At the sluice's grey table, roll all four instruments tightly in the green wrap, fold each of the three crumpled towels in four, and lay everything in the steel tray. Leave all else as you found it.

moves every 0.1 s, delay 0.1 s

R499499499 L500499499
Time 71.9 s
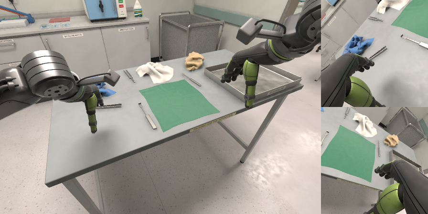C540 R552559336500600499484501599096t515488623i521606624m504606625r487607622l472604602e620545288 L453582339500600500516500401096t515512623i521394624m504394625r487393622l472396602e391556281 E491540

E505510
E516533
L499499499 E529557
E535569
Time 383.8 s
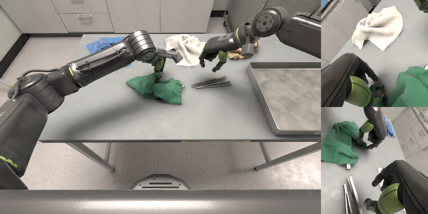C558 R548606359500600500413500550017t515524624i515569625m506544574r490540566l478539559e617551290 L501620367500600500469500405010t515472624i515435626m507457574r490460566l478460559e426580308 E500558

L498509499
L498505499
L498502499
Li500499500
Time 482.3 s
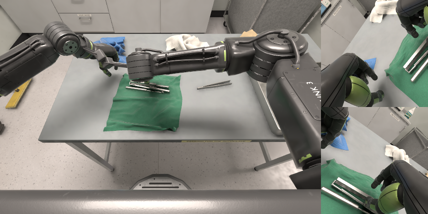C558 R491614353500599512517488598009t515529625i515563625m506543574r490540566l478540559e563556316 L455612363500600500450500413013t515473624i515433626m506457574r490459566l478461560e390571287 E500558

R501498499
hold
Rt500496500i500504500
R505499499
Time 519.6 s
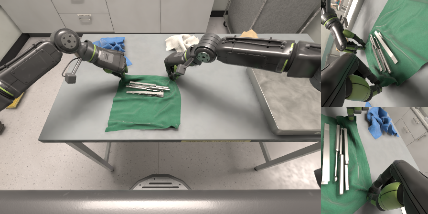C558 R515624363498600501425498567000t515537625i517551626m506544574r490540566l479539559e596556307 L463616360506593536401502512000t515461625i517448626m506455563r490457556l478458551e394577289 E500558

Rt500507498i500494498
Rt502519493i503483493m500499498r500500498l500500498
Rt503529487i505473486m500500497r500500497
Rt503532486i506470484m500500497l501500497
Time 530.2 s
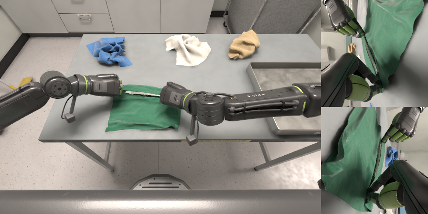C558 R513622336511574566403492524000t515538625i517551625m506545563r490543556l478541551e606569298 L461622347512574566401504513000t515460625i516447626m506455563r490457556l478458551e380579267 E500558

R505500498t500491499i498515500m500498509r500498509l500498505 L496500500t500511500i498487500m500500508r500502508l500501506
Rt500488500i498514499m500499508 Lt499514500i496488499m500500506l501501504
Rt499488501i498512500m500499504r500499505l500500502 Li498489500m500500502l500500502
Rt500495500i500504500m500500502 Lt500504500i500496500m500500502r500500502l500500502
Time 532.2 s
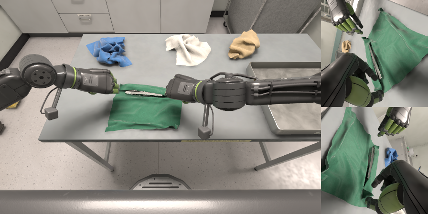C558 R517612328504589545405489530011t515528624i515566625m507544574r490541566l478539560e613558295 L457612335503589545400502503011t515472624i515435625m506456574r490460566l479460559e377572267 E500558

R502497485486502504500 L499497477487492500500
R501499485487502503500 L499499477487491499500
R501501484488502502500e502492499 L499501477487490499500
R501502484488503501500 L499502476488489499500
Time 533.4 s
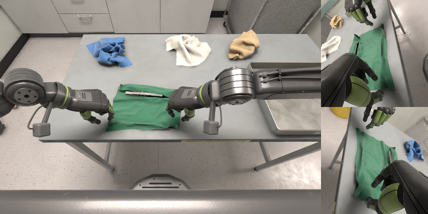C558 R517615310500600500409500542011t515528624i515566625m507544574r490541566l478539560e615553293 L456615309500600500406500465011t515472624i515435625m506456574r490460566l479460559e373565258 E500558

L500499499500500500500
hold
R500500499t500499500i500501500 L501499499t500501500i500499500
R500500498500499500500 L502500499500502500500
R500501498500497500500 L503501498500504499500
R499503497500495501500t500499500 L504502497500507499500
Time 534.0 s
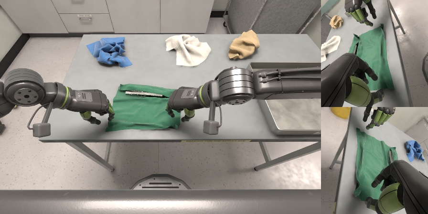C558 R517615310500600500409500541012t515528624i515566625m507544574r490541566l478539560e615553293 L456615309500600500406500466012t515473624i515434625m506456574r490460566l479460559e373566258 E500558

R498504496501493501500 L506504496500510499500
R498506495501491501500 L507505496500512499500
R497507494500489501500 L508506495501514499500
R497507495500489501500 L508506495501514499500
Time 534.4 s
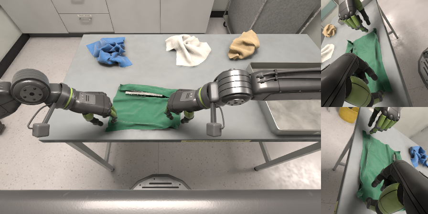C558 R516617309499600501405499532013t515527624i515567625m507544574r490541566l478539560e615554293 L458617308501600500402501480013t515473624i515434625m506456574r490460566l479460559e374568260 E500558

R498507496501491501500 L507506496500512499500
R499507496500494501500 L504506497500508500500
R499507497500496500500 L503506497500505500500
R500507498 L502507498
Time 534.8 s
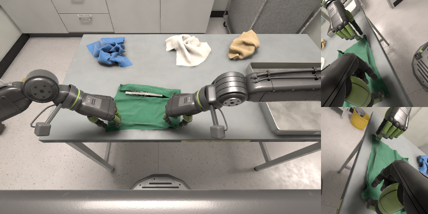C558 R515620307497600500402497519013t515527624i515567625m507544574r490541566l478539560e614554294 L461620307503600500400503497013t515473624i515434625m506456574r490460566l479460559e376572264 E500558

R500506498 L501507499500501500500
R500505499 L500505500
R501505500 L500504499
R501503499 L501503499
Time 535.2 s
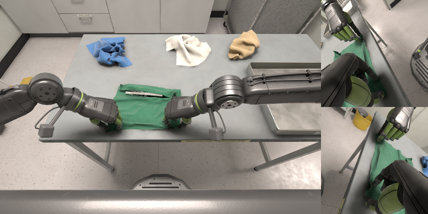C558 R515623307498600500401498517013t515527624i515567625m507544574r490541566l478539560e613556295 L461623307503600500400503500013t515473624i515434625m506456574r490460566l479460559e377573264 E500558

R501502499 L501502499
hold
hold
R500501500t501504500i500496500 Lt500496500i500504500
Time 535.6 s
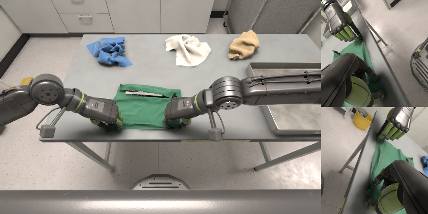C558 R515624307498600501401498517013t514527624i515567625m507544574r490541566l478539560e613557295 L461624307502600500400502500013t515473624i515434625m506456574r490460566l479460559e377574264 E500558

R499501500 L502502500
R499501500t501505500i500496500 Li500504500
R499501500t500505500i500496500 L502501500t500496500i500505500
R499501500t500505500i500496500 L502501500
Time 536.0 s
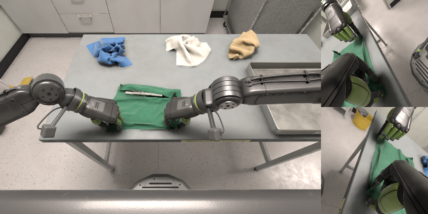C558 R515624307498600500401498517009t515529624i515563625m507544574r490541566l478539560e612557295 L461624307502600500400502500008t515470624i516438625m506456574r490460566l479460559e377574265 E500558

R499501500t500505500i500496500 L503501500t500497500i500505500
R499501501t500506500i500496500 Lt500497500i501505500
R499501501t500506499i500496500 L502501500t500497500i501505500
R499501500t500507499i501495500 Lt500496500i501505500
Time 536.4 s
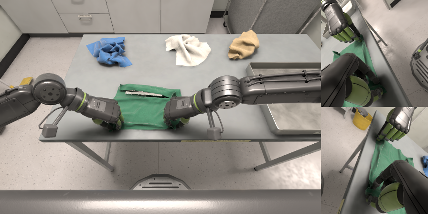C558 R514624308498600500401498517003t515533625i516558625m507544574r490541566l478539560e612557295 L462624307502600500400502500002t515467624i516444626m506456574r490460566l479460559e378574265 E500558

Rt500506500i501495500 Li500505500
Ri501495500 Lt500496500i500505499
Rt500505500i500495499 Li501505499
Rt500507500i500495499 Lt500496501i501505499
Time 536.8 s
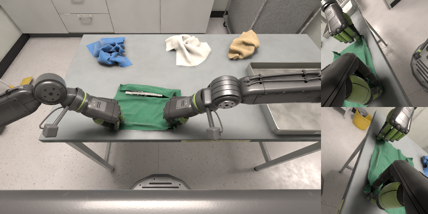C558 R514624308498600500401498517000t515538625i517553626m507544574r490541566l478539560e612557296 L463624307502600500400502500000t515464624i517448626m506456574r490460566l479460559e378575266 E500558

Rt500508499i500495498 Lt500495500
Ri501496499 Lt500498499i500502499
Rt501509497i501494498l500500499 Lt501487495i502513495m500500498r500500499l500500499
Rt502519492i503483493m500500497r500500498l500500497 Lt502477490i504523489m500500497r500500497l500500497
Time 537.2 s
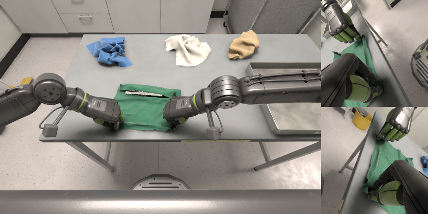C558 R514624308498600501401498517000t514541626i517552626m507544574r490541566l478539560e612557296 L463624307502600500400502500000t515463625i517448626m506456574r490460566l479460559e378575266 E500558

R500500499t504529486i505473486r500500497l501500497 L500500500t504470486i506530484m500500497
R500498499t504530485i505471485m500500497e500496501 L500499499m500500497r500500497e498495501
R500494498m500500497r500500497l501501497 L499495499m500500497r500500497l501499498e498495500
R500490497i505472485m500500497r500500497 L498492498m500500497l501499498e498495499
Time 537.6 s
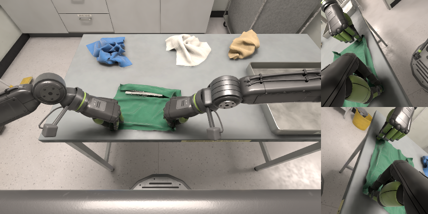C558 R514623307498600500401498517000t511544624i517550625m507544571r490541563l479539557e612556295 L462623307502600500400502500000t515463625i517450625m506456570r490460563l479460556e378573266 E500558

R500488497m500500497 L499489497m500500497r500500497l500499498
R499488497t508528487m500500497r500500497l500500498 L499488497m500500497r500500497l500500498
R499488497m500500497l500500498 L498488499m500500497l500500498
R500490497m500500497r500501497l500500498 L499490499m500500497r500499497l500500498
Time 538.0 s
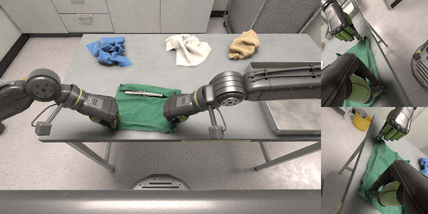C558 R514619307498600501401497517000t510544624i517549625m507544567r490541560l479540554e612553295 L462619306503600500400503500000t515463624i517450625m506456567r491460559l479459553e377571265 E500558

R501492498t505504499i500497499m500501499r500501499l500501499 L499493498m500500497l500499498
R500495498m500500502r500501502l500500502 L500495498m500499498
R500497498t505509497i501492497m500500504r500500503l500500503 L500497499m500499498r499499499l500499499
Rt504514495i503487495m500500499r499501499l500501499
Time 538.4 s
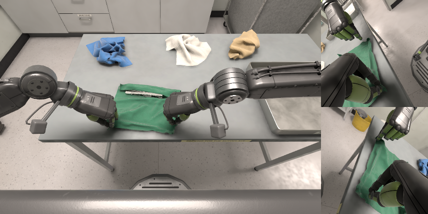C558 R514616306498600500401498517000t512542625i517551626m507544566r490541559l479540554e613552295 L461616306503600500400503500000t515462624i517450625m506456563r491459557l478459551e376570265 E500558

Rt503510496i502492497l500501498 Lr499499499
Rt503503498i501498499 Lr500498499
Ri499498499m499500500
Rt502504499i500497499m500500502r500500501l501499501 Lr500499500
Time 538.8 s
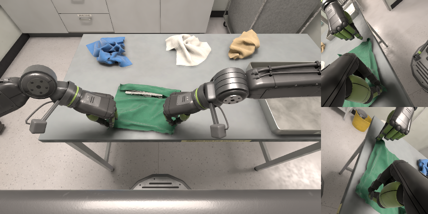C558 R514616306498600500401498517000t513542624i518551626m507544565r490542558l478541552e613552295 L461616306503600500400503500000t515462624i517450625m506455562r490457556l478458551e376570265 E500558

R501500499500503500500t502503499i501498499r500500502
R501502497500507500500t502496500i500505501m500499505r501498503l500500502
R502503496500510501500t501488500i499513501m500499507r500498504l501499506
R502503496500512500500t501485500i498515500m500500507r500499503l500499505
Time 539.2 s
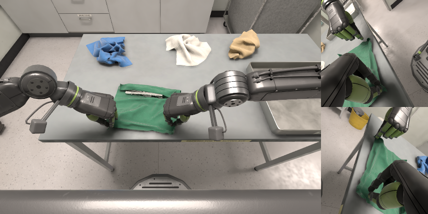C558 R514617305498600500403498524000t514540624i519554626m506544569r490541560l478541554e613553295 L461616306503600500400503500000t515462624i517450625m506455562r490457556l478458551e376570265 E500558

R502502496500509500500t500489500i497511499m500500504r500500502
Ri498505499r500500502l500500502
Rr500500502
Ri499500500r500500502
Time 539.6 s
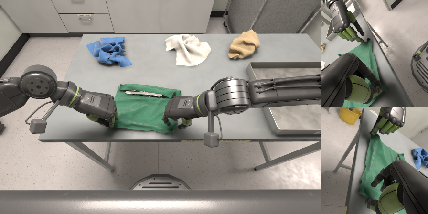C558 R514618305497600501406497534013t514527624i516567625m506543574r490540564l478540559e614556294 L461616306503600500400503500000t515462624i517450625m506455562r490457556l478458551e376570265 E500558

Rt500501500r500500502
R500500499500501500500
R500501499
R501503499500502500500l500499500
R501504499500503500500
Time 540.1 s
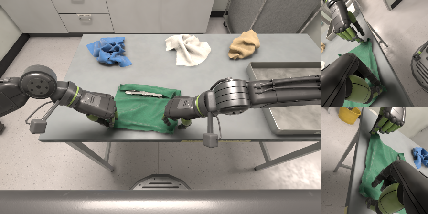C558 R514618305497600501406497535012t514528624i515567625m506543574r490540566l478540560e614556294 L461616306503600500400503500000t515462624i517450625m506455562r490457556l478458551e376570265 E500558

R501506499501504500500
R500508499501505500500
R500508499500505500500
R500507499500504500500
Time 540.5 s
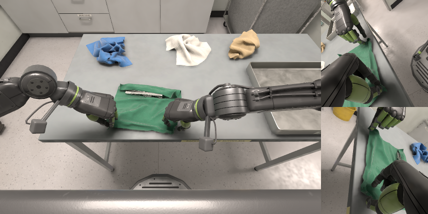C558 R514621305497600501409497541012t514528624i515567625m506543574r490540566l478539560e613560293 L461616306503600500400503500000t515462624i517450625m506455562r490457556l478458551e376570265 E500558

R501505499500503500500
R501503499500502500500
R501501499500502500500
Ri500499500
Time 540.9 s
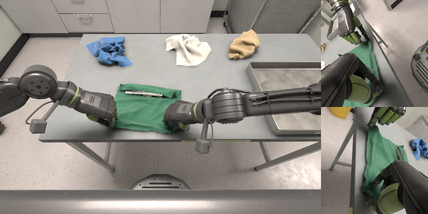C558 R514624305498600501411497545012t514528624i515567625m506543574r490540566l478539560e613562293 L461616306503600500400503500000t515462624i517450625m506455562r490457556l478458551e376570265 E500558

Rt501500501
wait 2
R499500497t501505500i500495500
R499501496
R499501496t501506500i500495500
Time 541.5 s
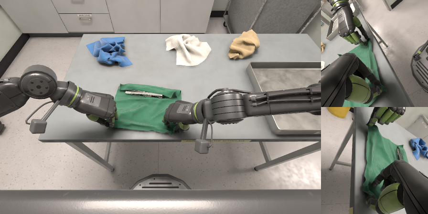C558 R514624304498600501411497545010t514529625i515565626m506543574r490540566l478539560e613563293 L461616306503600500400503500000t515462624i517450625m506455562r490457556l478458551e376570265 E500558

Rt501505500i501494500
Rt501505500
Rt501506500i501494500
Rt501506500i500494500
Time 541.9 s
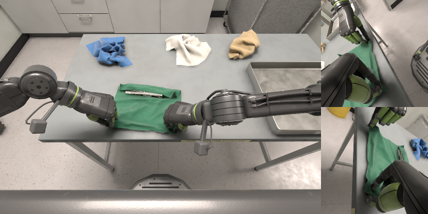C558 R514624304498600501411498545002t514534625i516558626m506543574r490540566l478539560e613563294 L461616306503600500400503500000t515462624i517450625m506455562r490457556l478458551e376570265 E500558

Rt501506500i500494500
Rt501507500i501494499
Rt500508499i501494498
Rt501508499
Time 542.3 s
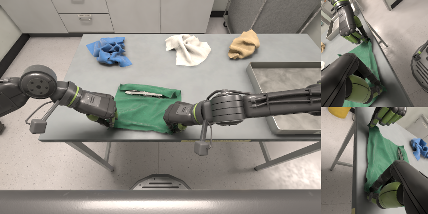C558 R514623304498600501411498545000t515538626i517552626m506543574r490540566l478539560e613563294 L461616306503600500400503500000t515462624i517450625m506455562r490457556l478458551e376570265 E500558

Rt501509497i501494498
Rt502519492i503483493m500500498r500500498l501501498
Rt504528486i505473487m500500497r500500497
Rt505531485i506470485m500500497l501501497
